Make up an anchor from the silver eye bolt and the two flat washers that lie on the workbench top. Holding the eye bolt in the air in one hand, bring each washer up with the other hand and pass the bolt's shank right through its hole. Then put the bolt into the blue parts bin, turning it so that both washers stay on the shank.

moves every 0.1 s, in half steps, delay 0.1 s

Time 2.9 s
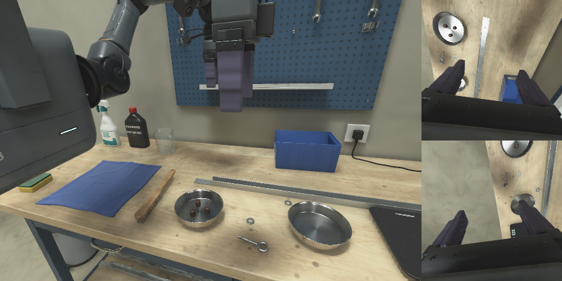C523 R512519324500600500531500595094e434441289 L506523419500600500530500595094e437450453

hold
B501500504
B503498514
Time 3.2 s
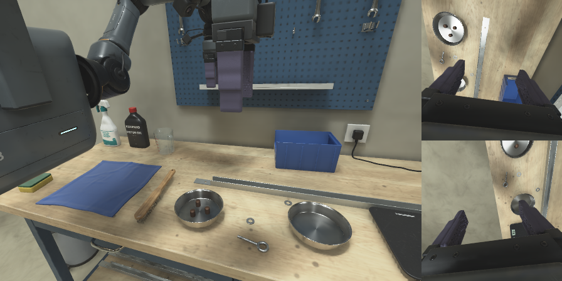C523 R512519324500600500531500595094e434441289 L505523419500600500530500595094e437450453

B506496527
B509495539
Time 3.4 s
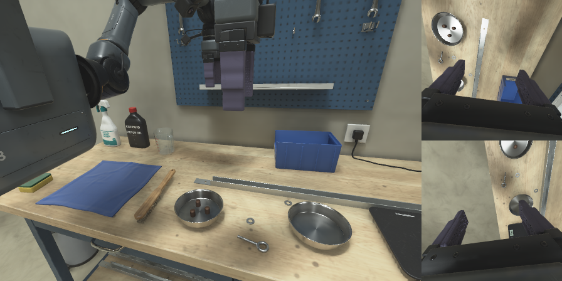C523 R513519327500600500528500596094e435441289 L504523422500600500528500596094e436450453

B511494550
B513493559
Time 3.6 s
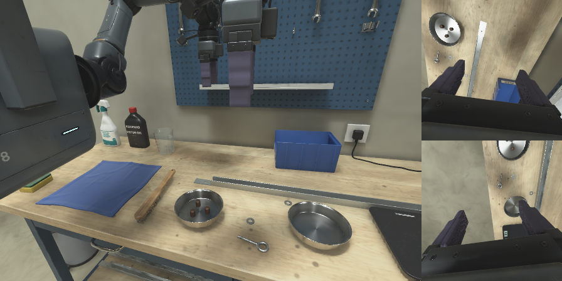C523 R516519333500600500522500598094e440441290 L500523427500600500521500598094e431450453

B515492567
B516492571
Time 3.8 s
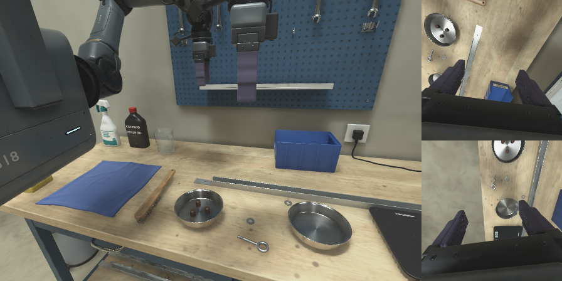C523 R518519342500600500512500599094e446441292 L493523434500600500511500599094e422450454

B516492573
B516492572
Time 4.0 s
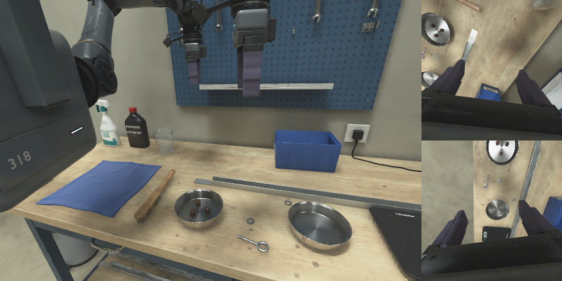C523 R520518353500600500501500600094e454441294 L485523441500600500500500600094e412450453

B515492570
B514493564
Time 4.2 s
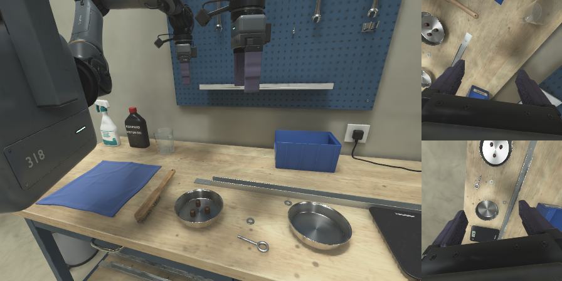C523 R521519364500600500489500599094e462441298 L476523447500600500489500599094e402450451

B512493556
B510494546
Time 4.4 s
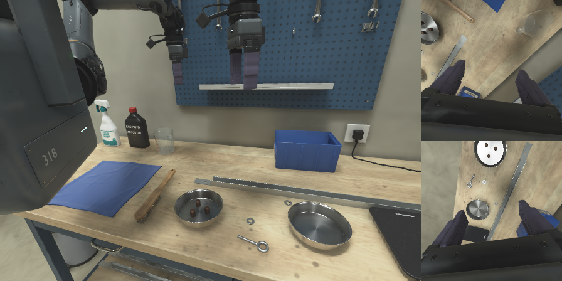C523 R520519373500600500480500598094e468441303 L467523452500600500479500598094e393450448

B508496535
B505498523
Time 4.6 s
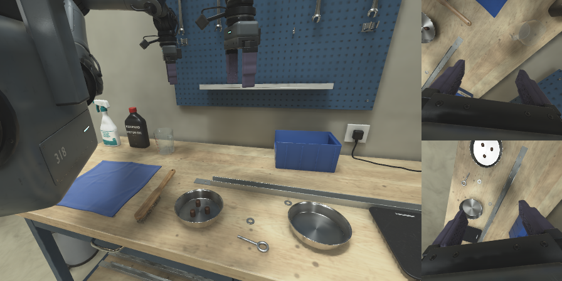C523 R520519379500600500473500596094e473441306 L461523455500600500473500596094e387450445

B502499510
hold
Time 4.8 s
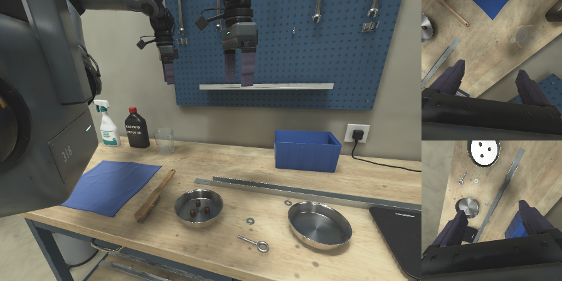C523 R519518382500600500470500595094e475441308 L459523456500600500470500595094e384450444

hold
hold
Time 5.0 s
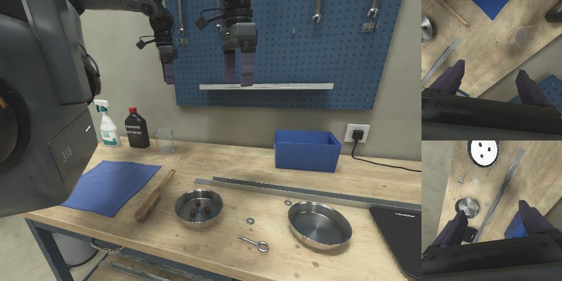C523 R519519382500600500470500596094e475441308 L459523456500600500470500595094e384450444

hold
hold
L497504499497500499500
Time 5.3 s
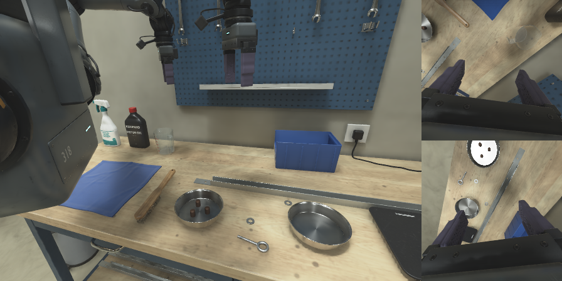C523 R519519382500600500470500596094e475441308 L459523456500600500470500595094e384450444

L495510498493502498500
L492516494487504498500
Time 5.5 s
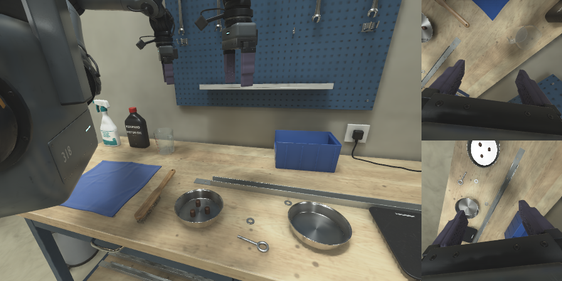C523 R519518382500600500470500596094e475441308 L459524456501600499470501595094e383451444

L487522494482504498500
L485530488478506497500
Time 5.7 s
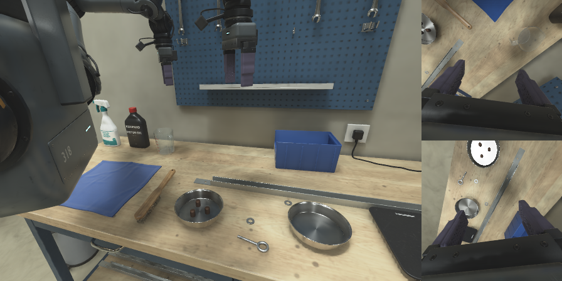C523 R519519382500600500470500596094e475441308 L458525455501600494472506596094e382453446

L485536482473510495500e477538525
L485540476468512492500
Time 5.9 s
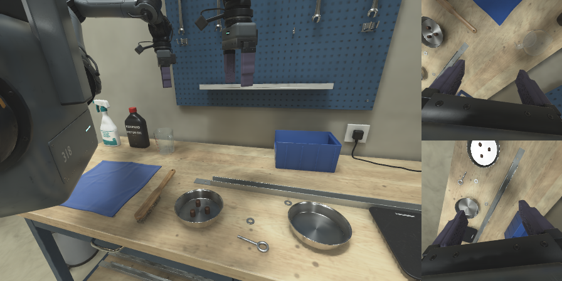C523 R519519382500600500470500596094e475441308 L456529454502599486474514595094e380456449

L487544469462514490500
L492548460460518489500
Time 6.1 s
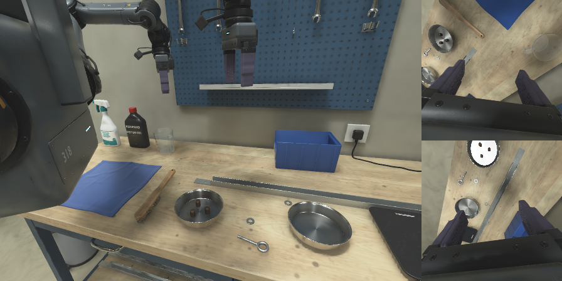C523 R519519382500600500470500596094e475441308 L454533451504596474479527594094e377462452

L497550456461520486500
L505554460464520483500e492586543
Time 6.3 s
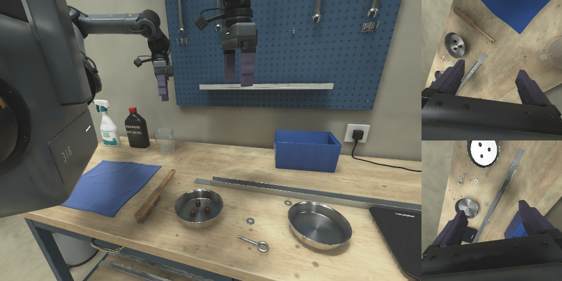C523 R519519382500600500470500596094e475441308 L453538447506591459487542590094e375469457

L514558463471518483500e502596546
L528564465479518482500e513596542
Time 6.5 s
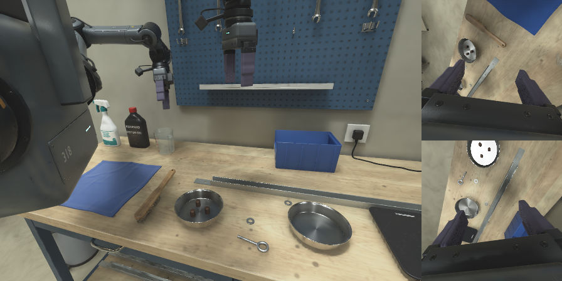C523 R519518382500600500470500596094e475441308 L454545442508584446497555584094e373479461

L538568463484520480500e522594539
L544568457489522481500e538592535
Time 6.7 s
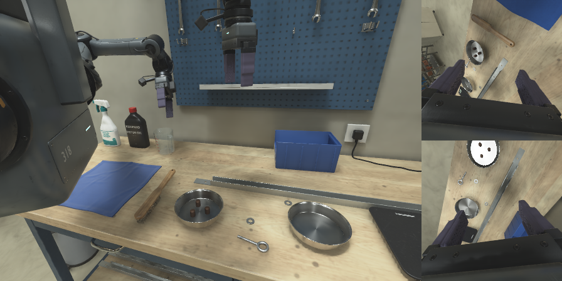C523 R519519382500600500470500596094e475441308 L457552438510578438506562578094e375489466

L549566446493524481500e553588530
L554564438496526482500e567582527
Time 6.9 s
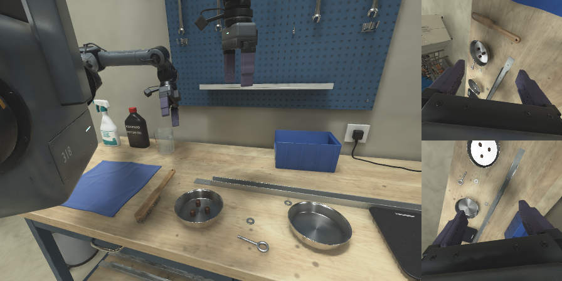C523 R519518382500600500470500596094e475441308 L462559434510574433518565574094e379500470

L556560431500530483500e578572523
L555556429506534481500e589558517
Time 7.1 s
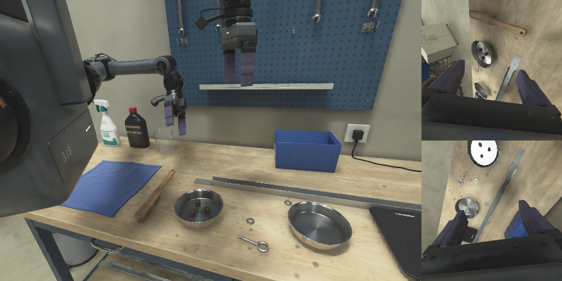C523 R519518382500600500470500596094e475441308 L468567427508572431530564570094e387509473

L555550429510536481500e599540509
L550546431515536484500e605526503
